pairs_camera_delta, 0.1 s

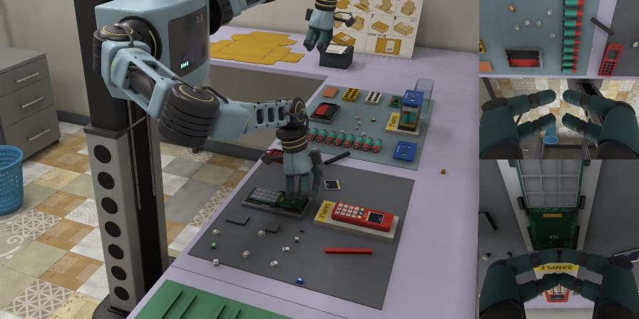R 163 94 1214, 26 90 36, 40 -44 81, 4, tips 19 -10 110, 19 10 110, -19 6 109, -19 -7 109. L 223 -308 1500, -11 85 51, -39 44 -81, 7, tips 19 12 109, 19 -12 109, -19 -12 109, -19 12 109. Base. Camera 1492, 0 -88 -48

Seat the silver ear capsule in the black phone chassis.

R: position x=-1 y=+6 z=+2 rotation rx=+0.0 ry=-0.5 rz=-0.2 grip=-4 thumb thumb_x=+0 thumb_y=+3 thumb_z=-2 index index_x=+0 index_y=-4 index_z=-3 middle middle_x=+0 middle_y=-2 middle_z=-1 ring ring_x=+0 ring_y=+0 ring_z=-1 | L: position x=+0 y=+0 z=+0 grip=-1 thumb thumb_x=+0 thumb_y=+0 thumb_z=+0 index index_x=+0 index_y=+0 index_z=+0 middle middle_x=+0 middle_y=+0 middle_z=+0 ring ring_x=+0 ring_y=+0 ring_z=+0
